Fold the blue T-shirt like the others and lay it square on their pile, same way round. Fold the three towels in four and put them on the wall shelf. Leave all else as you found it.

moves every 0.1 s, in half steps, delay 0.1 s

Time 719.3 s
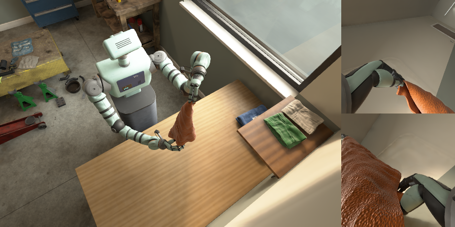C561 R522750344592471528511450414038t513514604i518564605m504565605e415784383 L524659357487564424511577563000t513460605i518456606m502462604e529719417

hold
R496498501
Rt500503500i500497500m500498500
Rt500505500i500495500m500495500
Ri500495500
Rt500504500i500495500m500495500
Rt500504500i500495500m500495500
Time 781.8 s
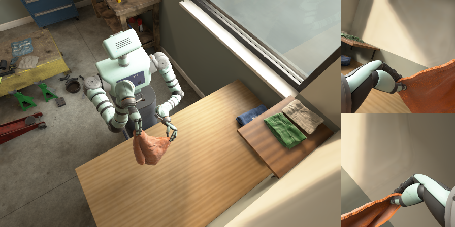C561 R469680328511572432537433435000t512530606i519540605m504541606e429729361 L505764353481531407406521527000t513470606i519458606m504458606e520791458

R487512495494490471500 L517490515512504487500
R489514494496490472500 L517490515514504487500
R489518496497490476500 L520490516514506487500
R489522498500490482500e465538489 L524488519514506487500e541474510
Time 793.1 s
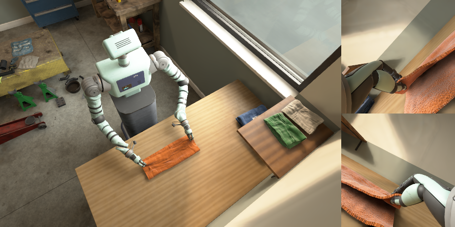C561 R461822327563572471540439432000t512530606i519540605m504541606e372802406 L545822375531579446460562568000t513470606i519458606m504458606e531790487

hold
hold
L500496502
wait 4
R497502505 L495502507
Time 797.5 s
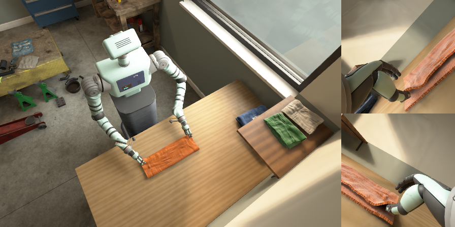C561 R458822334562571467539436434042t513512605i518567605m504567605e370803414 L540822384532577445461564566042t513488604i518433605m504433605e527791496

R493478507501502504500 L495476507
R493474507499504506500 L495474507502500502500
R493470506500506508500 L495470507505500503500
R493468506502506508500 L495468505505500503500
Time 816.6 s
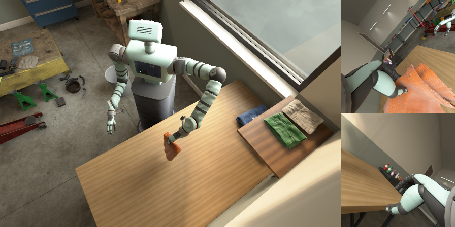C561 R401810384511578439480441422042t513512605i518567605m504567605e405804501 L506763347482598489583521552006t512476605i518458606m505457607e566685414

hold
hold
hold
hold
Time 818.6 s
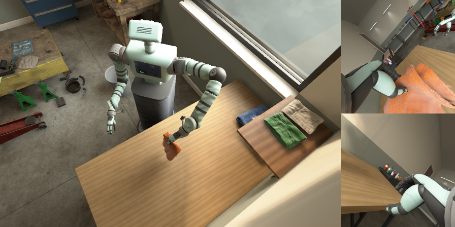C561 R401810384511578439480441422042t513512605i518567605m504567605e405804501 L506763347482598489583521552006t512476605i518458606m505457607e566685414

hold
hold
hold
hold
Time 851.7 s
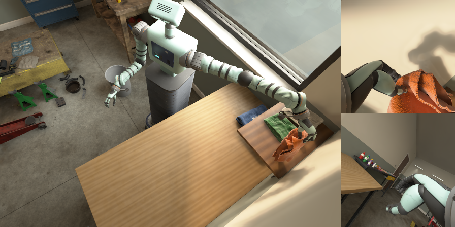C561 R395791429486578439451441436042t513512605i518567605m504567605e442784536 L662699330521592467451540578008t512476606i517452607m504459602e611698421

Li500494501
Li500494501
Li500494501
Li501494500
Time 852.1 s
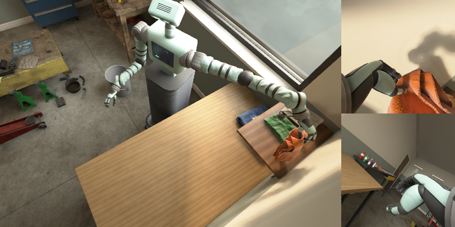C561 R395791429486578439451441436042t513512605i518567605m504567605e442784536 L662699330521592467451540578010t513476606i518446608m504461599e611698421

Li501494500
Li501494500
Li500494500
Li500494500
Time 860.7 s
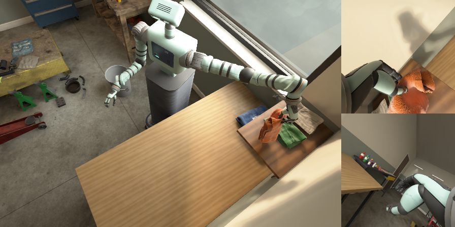C561 R395791429486578439451441436042t513512605i518567605m504567605e442785536 L645700357495599509451490586007t513476606i518449608m504462597e614698427

hold
hold
hold
hold
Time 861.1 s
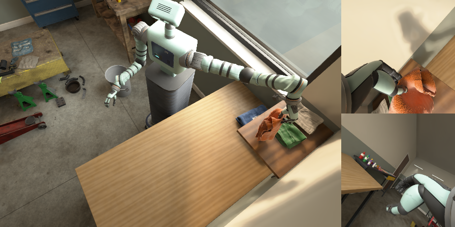C561 R395791429486578439451441436042t513512605i518567605m504567605e442785536 L645700356495599509451490586007t513476606i518449608m504462597e614698427

hold
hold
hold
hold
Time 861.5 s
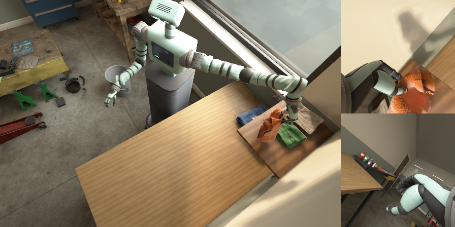C561 R395791429486578439451441436042t513512605i518567605m504567605e442785536 L645700356495599509451490586007t513476606i518449608m504462597e614698427

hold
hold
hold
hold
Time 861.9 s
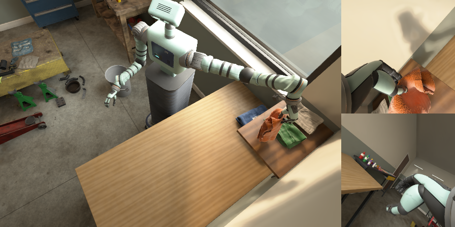C561 R395791429486578439451441436042t513512605i518567605m504567605e442785536 L645700356495599509451490586007t513476606i518449608m504462597e614698427

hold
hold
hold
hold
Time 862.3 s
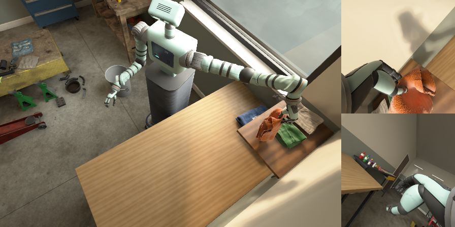C561 R395791429486578439451441436042t513512605i518567605m504567605e442785536 L645700356495599509451490586007t513476606i518449608m504462597e614698427

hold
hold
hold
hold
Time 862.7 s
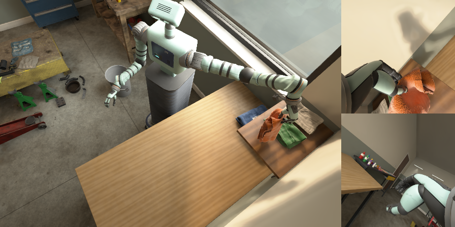C561 R395791429486578439451441436042t513512605i518567605m504567605e442785536 L645700356495599509451490586007t513476606i518449608m504462597e614698427

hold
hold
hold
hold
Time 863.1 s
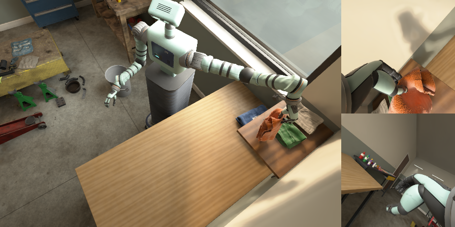C561 R395791429486578439451441436042t513512605i518567605m504567605e442785536 L645700356495599509451490586007t513476606i518449608m504462597e614698427

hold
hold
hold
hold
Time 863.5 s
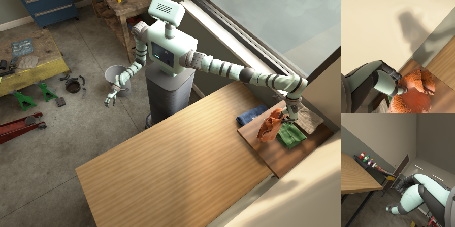C561 R395791429486578439451441436042t513512605i518567605m504567605e442785536 L645700356495599509451490586007t513476606i518449608m504462597e614698427

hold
L490498512498508498500
L482502522496518499500
L479504527496522499500
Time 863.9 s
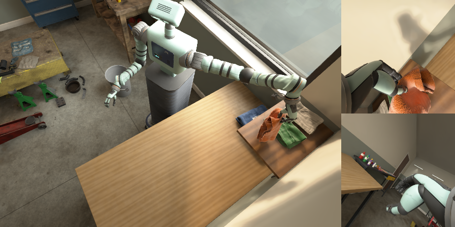C561 R395791429486578439451441436042t513512605i518567605m504567605e442785536 L644700358496600508454491589007t513476606i518449608m504462597e614699428

L479502529496524499500
L481502526494524499500
L481502526496522499500
L479502525496522499500
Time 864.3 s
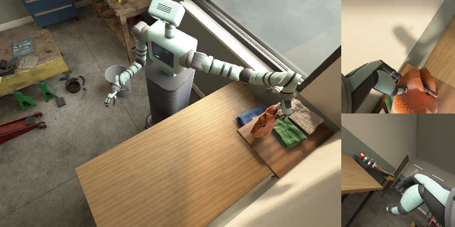C561 R395791429486578439451441436042t513512605i518567605m504567605e442785536 L640702363498600504471496595007t514475606i518449608m504462597e618706433

L479504525496524499500
L481504526496524499500
L483502524496520499500
L493508507496512501500
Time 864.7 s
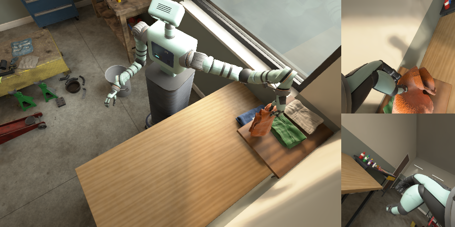C561 R395791429486578439451441436042t513512605i518567605m504567605e442785536 L636703369500600500488500599006t514475606i518449608m504462597e619712437

L504516491498504500500
L507518484
L509518484498500500500
L509518484496500501500
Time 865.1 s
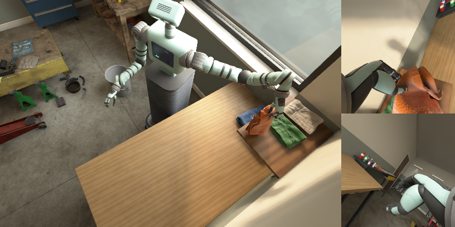C561 R395791429486578439451441436042t513512605i518567605m504567605e442785536 L638707367500600499491501600006t514475606i518449608m504462597e619715437

L507516486
L509518486498500498500
L509518486498498498500
L511520483496496499500
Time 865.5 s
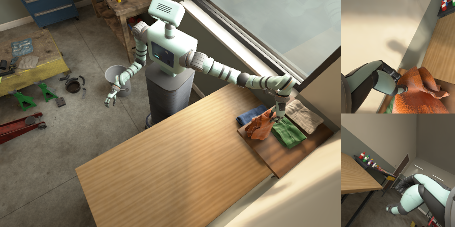C561 R395791429486578439451441436042t513512605i518567605m504567605e442785536 L640712363500600497491503600006t514475606i518449608m504462597e618719435

L512520481496494499500
L512520479496494499500
L512520479496494499500
L512520481496494499500
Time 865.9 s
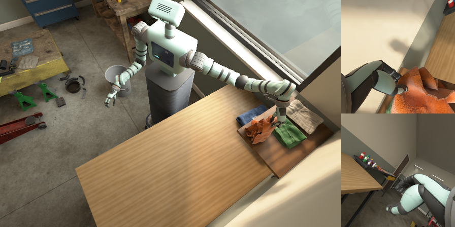C561 R395791429486578439451441436042t513512605i518567605m504567605e442785536 L643718358501600494487506599006t514475606i518449608m504462598e616722433

L513520483496494499500
L512522481496494499500
L512522481496494499500
L512520481496492499500
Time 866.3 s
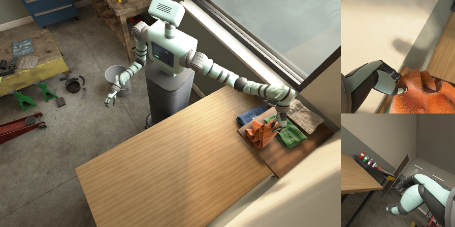C561 R395791429486578439451441436042t513512605i518567605m504567605e442785536 L646723353501600491483509598006t514475606i518449608m504462598e615724431

L513520483495492497500
L513520483493492497500
L513522483493492497500
L513522483496492499500
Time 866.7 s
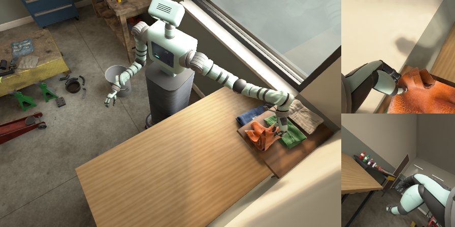C561 R395791429486578439451441436042t513512605i518567605m504567605e442785536 L650729349503599488477513596007t514475606i518449608m504462598e614727429

L512522481496492499500
L512520481493492497500
L511520483493492497500
L511522483493492497500
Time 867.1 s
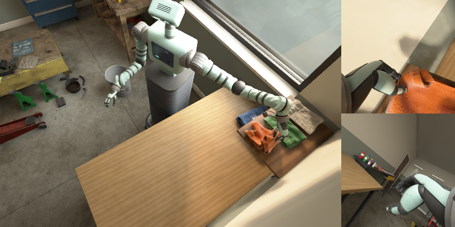C561 R395791429486578439451441436042t513512605i518567605m504567605e442785536 L653734344505599484471517594007t513475606i518449608m504462598e612729428

L511522483493492497500
L512522481493492497500
L512522481493492497500
L510522481493492497500
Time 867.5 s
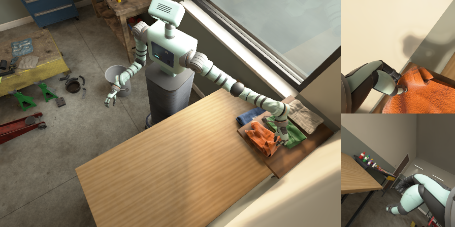C561 R395791429486578439451441436042t513512605i518567605m504567605e442785536 L656740340508598480466521592007t513475606i518449608m504462598e611731426

L510522481493492497500
L511522483493492497500
L511522483493492495500
L511518483493492495500
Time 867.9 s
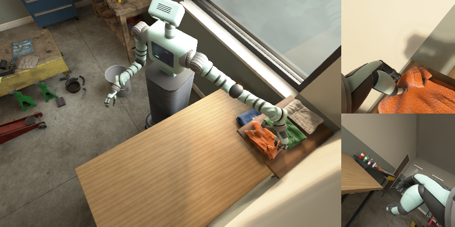C561 R395791429486578439451441436042t513512605i518567605m504567605e442785536 L659746335510597476461526588007t513475605i518449608m504461598e609733424

L509514484493492497500
L507512484493492497500
L509512486495492497500
L509512486495492497500
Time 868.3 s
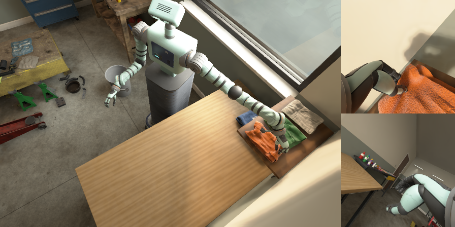C561 R395791429486578439451441436042t513512605i518567605m504567605e442785536 L661750331514595472456531584007t513475606i518449608m504461598e607734422

L507510486495492497500
L505506493495496497500
hold
hold
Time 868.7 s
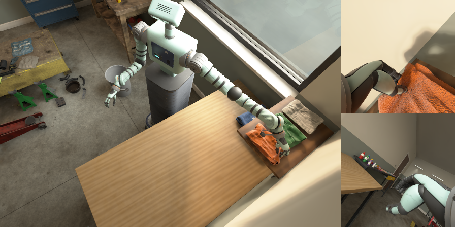C561 R395791429486578439451441436042t513512605i518567605m504567605e442785536 L663752328517594470453534582007t513475606i518449608m504461598e606734420

L498496502
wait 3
L500498500
hold
hold
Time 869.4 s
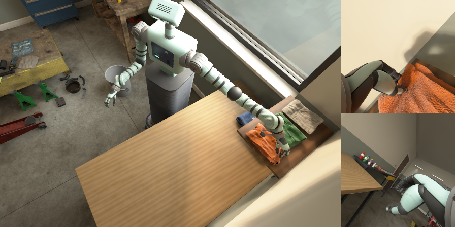C561 R395791429486578439451441436042t513512605i518567605m504567605e442785536 L664753328517594470453535581007t513475606i518449608m504461598e606734420

hold
hold
L500484500
L502470498500502500500
L500466498500504500500
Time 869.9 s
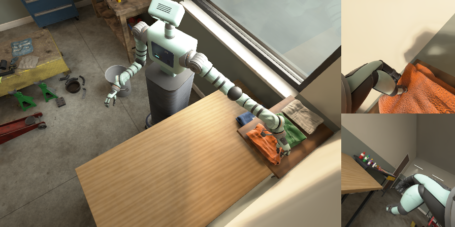C561 R395791429486578439451441436042t513512605i518567605m504567605e442785536 L664751328517594470454534582007t513475606i518449608m504461598e606733419

L500464498500504500500
L502466498500504500500
L500466498500504500500
L500464500
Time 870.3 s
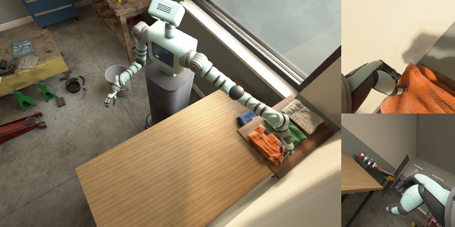C561 R395791429486578439451441436042t513512605i518567605m504567605e442785536 L664744327516594470456534583007t513475606i518449608m504461598e606728417

L500462500500502500500
L498460502500504498500
L496458503
L496456503500502500500
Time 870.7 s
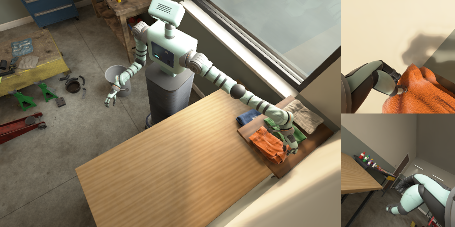C561 R395791429486578439451441436042t513512605i518567605m504567605e442785536 L665736326516594469458534584007t513475605i518449608m504461598e607723416

L497456505
L499456504500502500500
L499458504
L496458503500502500500
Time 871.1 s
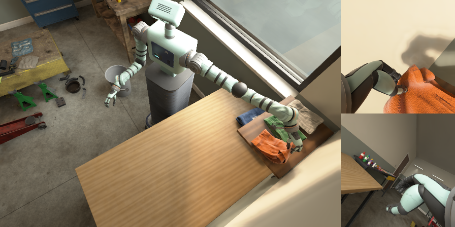C561 R395791429486578439451441436042t513512605i518567605m504567605e442785536 L665728326515594469459534585007t513475605i518449608m504461598e607717415

L495456505
L495456507498502498500
L495458507
L495458507
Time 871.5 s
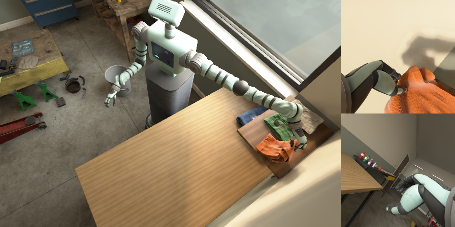C561 R395791429486578439451441436042t513512605i518567605m504567605e442785536 L664720327515594469461535585007t513475605i518449608m504461598e607711414

L495458507
L493458507498502500500
L493458507
L495460507500502498500
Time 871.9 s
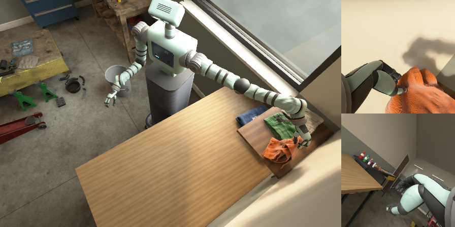C561 R395791429486578439451441436042t513512605i518567605m504567605e442785536 L664711328514593467461536585007t513475605i518449608m504461598e606706414

L495464507500500498500
L493466507498500498500
L493470507
L495470507498500498500
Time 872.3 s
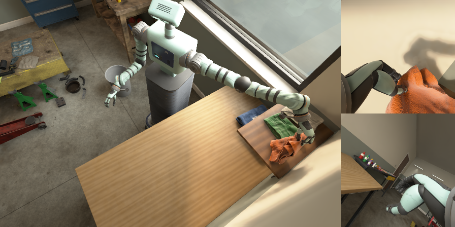C561 R395791429486578439451441436042t513512605i518567605m504567605e442785536 L663704329515593467462537585007t513475605i518449608m504461598e606702414

L495472507
L495482505
hold
hold
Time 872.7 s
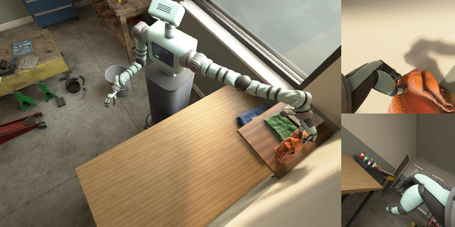C561 R395791429486578439451441436042t513512605i518567605m504567605e442785536 L662699329516593466462538585007t513475605i518449608m504461598e606700414

hold
hold
hold
hold
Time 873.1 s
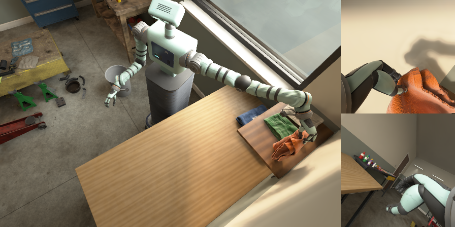C561 R395791429486578439451441436042t513512605i518567605m504567605e442785536 L663700329516593466462537585007t513475605i518449608m504461598e606700414

hold
L497496505
L497496507
hold
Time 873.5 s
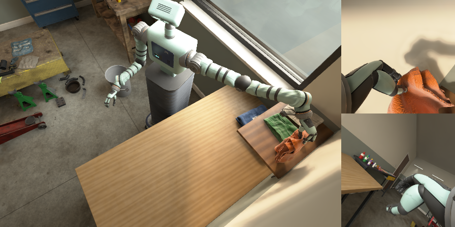C561 R395791429486578439451441436042t513512605i518567605m504567605e442785536 L662700330516593466462538585007t513475605i518449608m504461598e606700414

hold
hold
hold
hold
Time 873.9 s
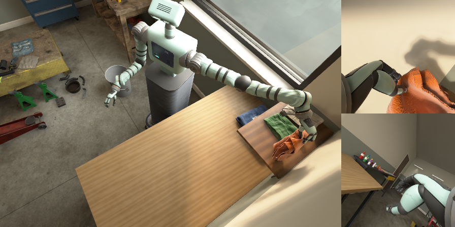C561 R395791429486578439451441436042t513512605i518567605m504567605e442785536 L662700330516593466462538585007t513475605i518449608m504461598e606700414

hold
hold
hold
hold
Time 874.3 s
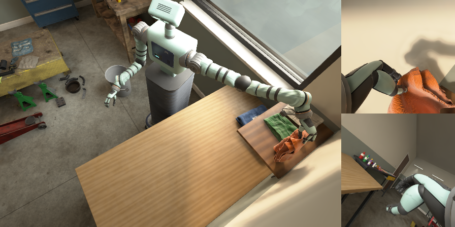C561 R395791429486578439451441436042t513512605i518567605m504567605e442785536 L662700330516593466462537585007t513475605i518449608m504461598e606700414

hold
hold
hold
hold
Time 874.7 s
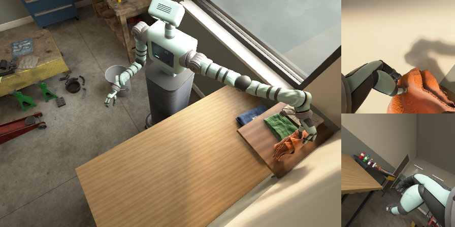C561 R395791429486578439451441436042t513512605i518567605m504567605e442785536 L662700330516593466462538585007t513475605i518449608m504461598e606700414

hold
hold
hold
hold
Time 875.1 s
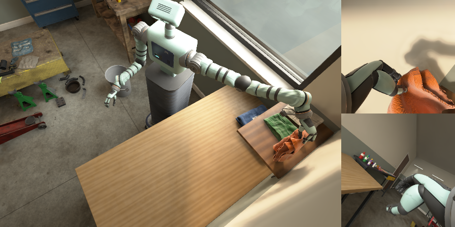C561 R395791429486578439451441436042t513512605i518567605m504567605e442785536 L662700330516593466462538585007t513475605i518449608m504461598e606700414

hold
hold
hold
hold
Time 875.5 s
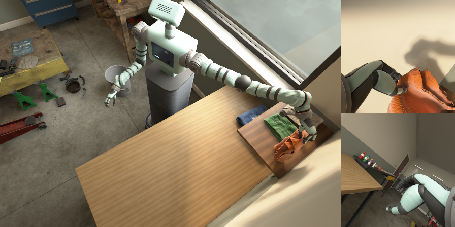C561 R395791429486578439451441436042t513512605i518567605m504567605e442785536 L662700330516593466462538585007t513475605i518449608m504461598e606700414

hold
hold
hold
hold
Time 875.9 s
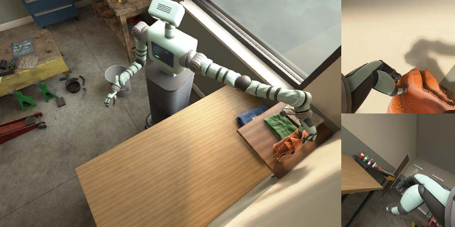C561 R395791429486578439451441436042t513512605i518567605m504567605e442785536 L662700330516593466462538585007t513475605i518449608m504461598e606700414

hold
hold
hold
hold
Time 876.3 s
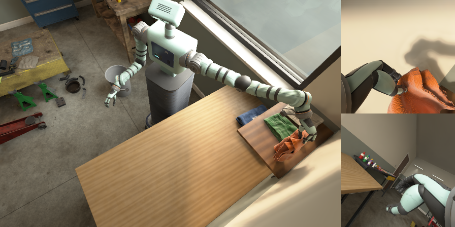C561 R395791429486578439451441436042t513512605i518567605m504567605e442785536 L662700330516593466462538585007t513475605i518449608m504461598e606700414

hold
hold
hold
L487494517502508502500
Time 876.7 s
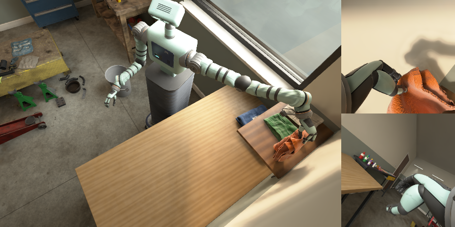C561 R395791429486578439451441436042t513512605i518567605m504567605e442785536 L662700330516593466462538585007t513475605i518449608m504461598e606700414

L476494534505516503500
L476496540507518503500
L476496540509518502500
L475496538509520502500
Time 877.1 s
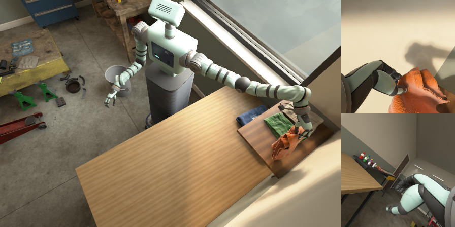C561 R395791429486578439451441436042t513512605i518567605m504567605e442785536 L658700336510594468471534590007t513475605i518449608m504462598e608705416

L475498538509522502500
L475500538509522502500
L475502536511520502500
L479512529511516502500
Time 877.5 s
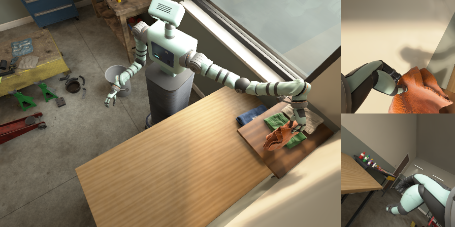C561 R395791429486578439451441436042t513512605i518567605m504567605e442785536 L653700344504596473485528595006t514474605i518449608m504462598e609709417

L488522519506510501500
L496528503
L506530489498498500500
L511530483494494499500
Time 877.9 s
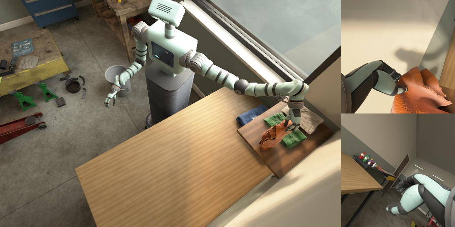C561 R395791429486578439451441436042t513512605i518567605m504567605e442785536 L652706346503597476491524597006t514474605i518449608m504462598e609713418

L510530481492494500500
L512528481491492498500
L514528479491490498500
L514528479489490498500
